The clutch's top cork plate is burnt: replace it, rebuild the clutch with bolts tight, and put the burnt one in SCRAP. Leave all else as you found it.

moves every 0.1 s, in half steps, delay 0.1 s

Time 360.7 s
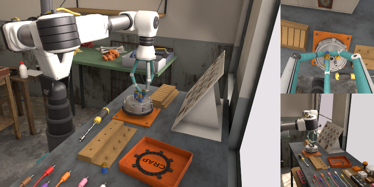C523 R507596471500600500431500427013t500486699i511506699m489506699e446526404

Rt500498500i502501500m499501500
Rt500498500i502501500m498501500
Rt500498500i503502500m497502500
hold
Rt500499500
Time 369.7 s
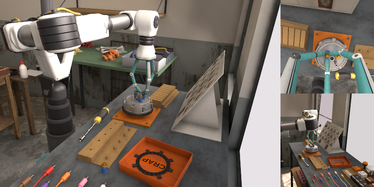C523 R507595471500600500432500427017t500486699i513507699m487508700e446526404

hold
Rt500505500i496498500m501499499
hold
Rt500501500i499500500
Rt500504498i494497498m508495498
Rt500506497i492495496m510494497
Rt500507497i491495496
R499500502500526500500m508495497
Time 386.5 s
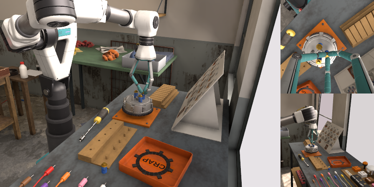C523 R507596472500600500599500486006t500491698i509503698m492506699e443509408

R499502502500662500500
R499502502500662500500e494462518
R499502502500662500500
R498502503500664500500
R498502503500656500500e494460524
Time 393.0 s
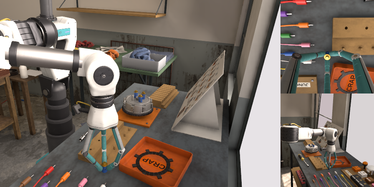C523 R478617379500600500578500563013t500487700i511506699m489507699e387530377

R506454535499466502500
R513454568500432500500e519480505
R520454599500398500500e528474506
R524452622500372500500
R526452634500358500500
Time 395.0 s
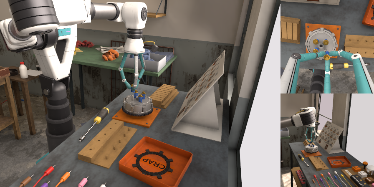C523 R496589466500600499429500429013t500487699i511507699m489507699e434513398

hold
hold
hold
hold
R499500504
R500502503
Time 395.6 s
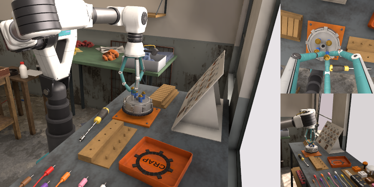C523 R496592466500600500433500426013t500487699i511507699m489507699e435516398

R500504503
R499504502
R498504503
R498502503
hold
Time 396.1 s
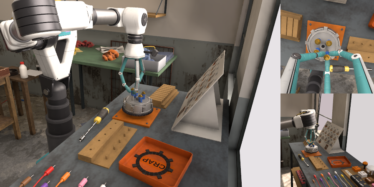C523 R496593466500600500433500426013t500487699i511507699m489507699e435517398

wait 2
R500500503
R500502503
R500506503
R500506503
R499508502
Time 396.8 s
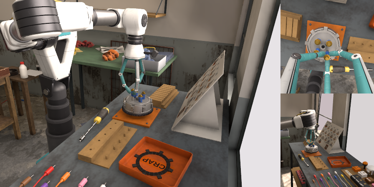C523 R496594466500600500433500426013t500487699i511507699m489507699e436517398

R499508502
R499508502
R499508502
hold
Ri495496498m507496497
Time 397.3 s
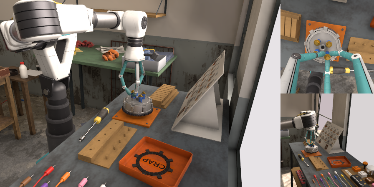C523 R496596466500600500433500426013t500487699i511507699m489507699e436518397

R499500504
hold
hold
hold
R499496502
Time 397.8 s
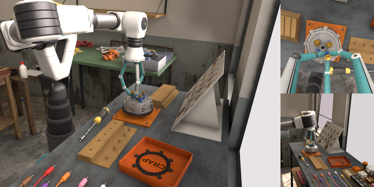C523 R496597466500600500433500426012t500487699i512506699m490506699e436519397

R499494502
R499492502t500504499i494498498m506497498
R500490503
hold
hold
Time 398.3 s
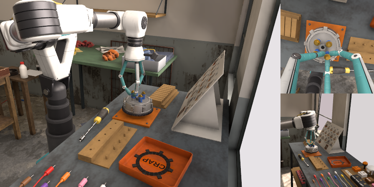C523 R496596466500600500433500426013t500487699i511506699m490507699e436518397

Rt500503499m505497498
R499500502
R499502502
R498504503
hold
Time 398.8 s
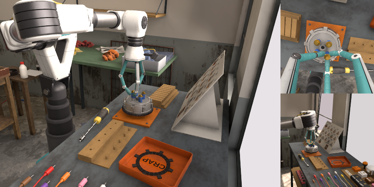C523 R496596466500600500433500426013t500487699i511506699m489507699e436518397

R499502504
hold
hold
hold
R499496502
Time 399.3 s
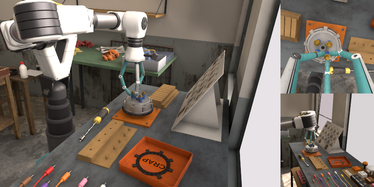C523 R496597466500600500433500426013t500487699i511506699m489507699e436519397

R499494502
hold
hold
hold
hold
Rt500502499i498499499m503498499
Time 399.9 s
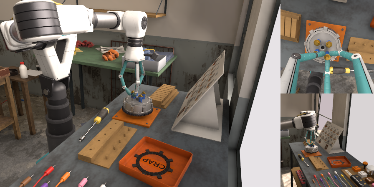C523 R496596466500600500433500426013t500487699i511506699m489507699e436519397

Rt500499500i500500501m500500501
Ri501500500m499501500
Rt500498500i501501500m499501500
Rt500498500i502501499m498501499
Rt500498500
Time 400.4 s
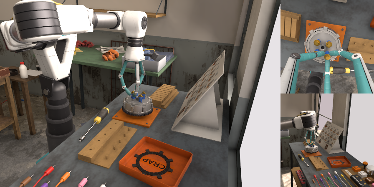C523 R496596466500600500433500426016t500485699i513507699m488508699e436519397

Rt500498500i502501500m498501500
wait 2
Ri501501500m499500500
R499496504
R499494504
R499492504t500499501m499500501
hold
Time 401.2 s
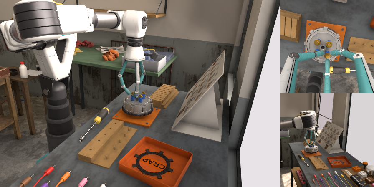C523 R496596466500600500433500426022t500483699i516509699m485509699e436518397

hold
hold
Rt500504500i498499501m503498500
Rt500506500i496498501m505497500
Rt500506500i496498500m505497500
Rt500505500i495497500m501500500
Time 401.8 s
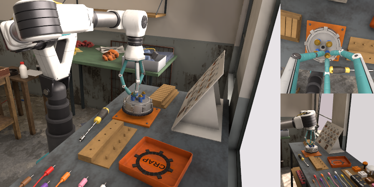C523 R496595466500600500433500426017t500486700i513508700m487507700e436518398

Rt500504498i495497498m506497498
Rt500509496i488493495m513493495
Rt500510496i487493494m515491494
Rt500505498i492496497m510494496
R499502502498508499500t500504499i492496497e497494500
R499502502498550499500t500506499i491495497m509495497e494486501
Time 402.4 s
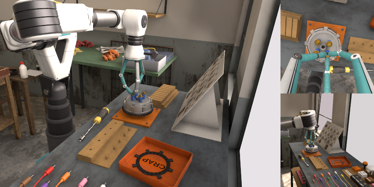C523 R496595466500600500433500426006t500491698i509505698m492505698e436518398

R499502502498598499500t500507498i490495496m510494496
R499502502500636500500t500508497i488494495m512493495e493480502
R499502502500654500500t500509497i487493495m513492495
R499502502500662500500t500510497i485492494m514491494e495470509
R498502503500664500500
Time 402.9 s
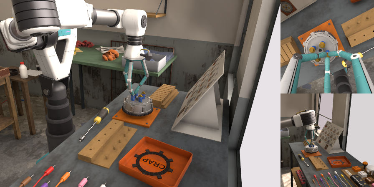C523 R496595466500600500401500489006t500492698i509504698m492505698e435514398

R498502503500664500500e493466509
R498502503500664500500
R498502503500664500500e493468509
R498502503500664500500
R498502503500664500500e493466512
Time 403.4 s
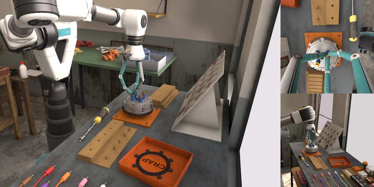C523 R496595466500600500447500585006t500492698i509504698m492505699e434508401

R499502504500664500500
R499502504500664500500e492460517
R499502504500664500500
R499502504500662500500e491456521
R499502504500662500500
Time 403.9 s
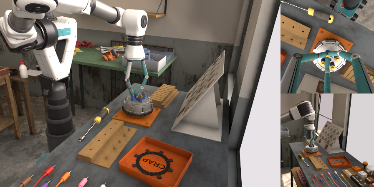C523 R496595466500600500554500584006t500492698i509504698m492505699e433500404

R500502503500664500500e492456524
R500502503500664497500
R500502503498664499500e491452531
R500502503498664499500
R500502503500664500500e492450539
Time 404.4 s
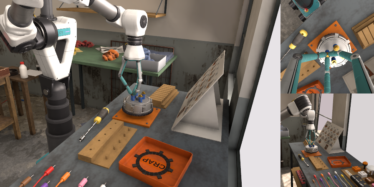C523 R496595466500600500599500489006t500492698i509504698m492505699e432491409

R500502503500664500500
R500502503498664499500e492446549
R500502503498664499500
R500502503498664499500e494442564
R499502502498656499500
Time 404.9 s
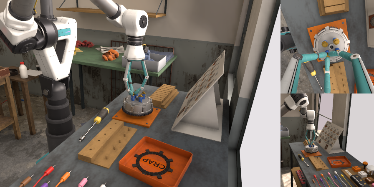C523 R496595467500600500533500406006t500492698i509505698m492505699e430480419

R499502502498614499500
R499502502500566500500
hold
hold
hold
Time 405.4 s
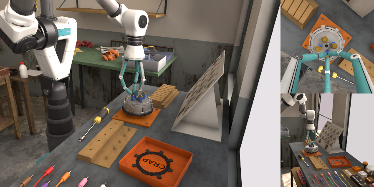C523 R496595467500600500473500404006t500492698i509505699m492505699e429473427

R499502502
Rt500508497i486493494m513492494
R499500502t500502499i493497497m506496497
R499498502500474500500t500496501i501501500m499500500e499508489
R499494502500426500500t500494502i504503501m496502501
R499492502500380500500t500493502m495503501e501542443
R499494502500352500500e504554432
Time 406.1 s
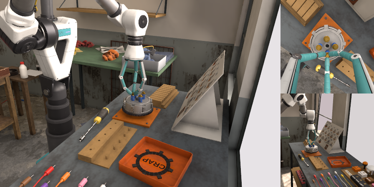C523 R496595467500600500493500400013t500487699i511506699m489506699e429474426

R499496502500342500500t500499500m499501500
R500498503500340500500e508560441
R500498503500338500500t500501500
R500498503500338500500e507558452
R498498503500338500500
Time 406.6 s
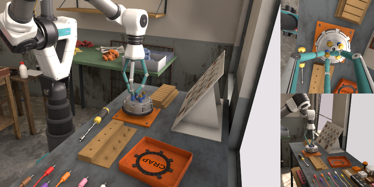C523 R496594466500600500585500447017t500485700i513507699m487508699e431485414

R499498502500338500500e507554462
R498498503500338500500
R500498503500338500500e503544470
R499498504500338500500
R500498503500338500500e504542475
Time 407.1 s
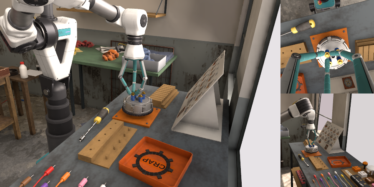C523 R496594466500600500584500554017t500485700i513507699m487508699e432495406

R499498504499338502500
R499498502499338502500e506542479
R499498502500338500500
R499500502500338500500e502542478
R499500502500338500500
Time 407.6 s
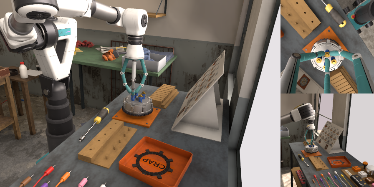C523 R496594466500600500488500599017t500485700i513507699m487508699e433504402

R499498504500338500500e504536485
R499498504500338500500
R499498504500338500500e504534488
R498498503500338500500
R499498502500338500500e503532490
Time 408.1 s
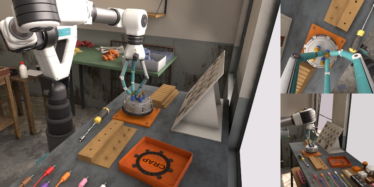C523 R496594466500600500405500533017t500485700i513507699m487508699e435511399

R500500503500338500500
R499506502500338500500e500528490
R500508503500364500500
R499506502498412499500
hold
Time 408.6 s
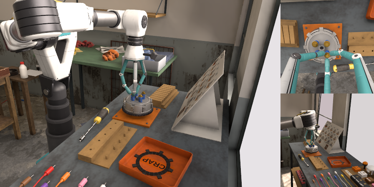C523 R496595466500600500425500433017t500485700i513507699m487508699e436517398

hold
R499498504
hold
Rm501499500
hold
Rt500506499i496497500m504497500
Rm500499500
R499496502500526500500t500501499i499499499m502499499
R499498502500574500500t500505498i492496497m509495497
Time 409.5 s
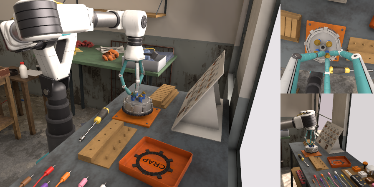C523 R496595466500600500433500426015t500488700i512507700m487507700e436518398

R499498502500620500500t500506498i491495496m511494496e493480502
R498498503500648500500i492496497m509494497
R499502504500658500500t500506498i493497497m507495497
R500502503500662500500t500507498i491496497m508494497e494474505
R499502502500662500500i490495496m509493496
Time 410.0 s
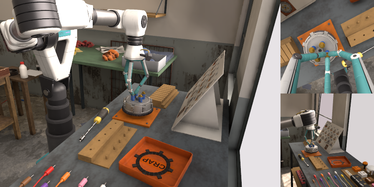C523 R496595466500600500401500490007t500491698i509504698m492506698e435515398

R498502503500662500500t500508498i488494496m511492496e492470507
R499502504500662500500t500509497i487494495m512491495
R499502504500662500500t500510496i486493494m513491494e494468511
R500502503500664500500t500511496i485493494m514490494
R499502504500664500500e490460513
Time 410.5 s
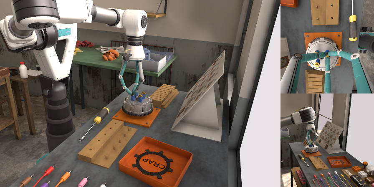C523 R496595466500600500447500585006t500491698i510504698m492506699e434509400

R500502503500664500500
R499502504498662499500
R500502503500662500500e492462517
R500502503500662500500
R500502503500662500500
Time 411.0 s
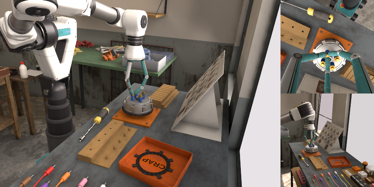C523 R496595466500600500554500584006t500491698i509504698m492506699e433501403

R500502503500662500500e493460522
R500502503500662500500
R500502503500662500500e491452531
R500502503500662500500
R500502503500662500500e492448539
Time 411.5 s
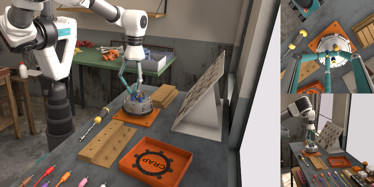C523 R496595466500600500599500489006t500491698i509504698m492506699e432492408

R500502503500664500500
R500502503500664500500e495446549
R498502503500664500500
R499502502500662500500e495444562
R499502502500636500500
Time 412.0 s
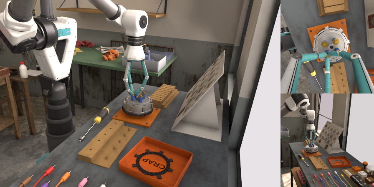C523 R496595466500600500532500405006t500491698i509504698m492506699e430481418

R499502502500588500500
hold
hold
hold
hold
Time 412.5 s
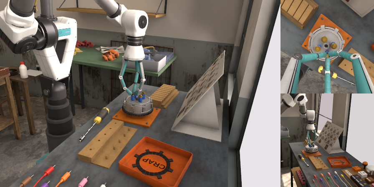C523 R496595466500600500473500404006t500491698i509504698m492506699e429475425

R498500503t500510496
R498498503499492502500t500506498i489495496m510493496
R499496504499450502500t500499500i497500499m502498499
R499492504500402500500t500495501i503503501m496501500e504540452
R499492502500362500500t500494502m495502501e502552438
R499494502500344500500i504502501e503556437
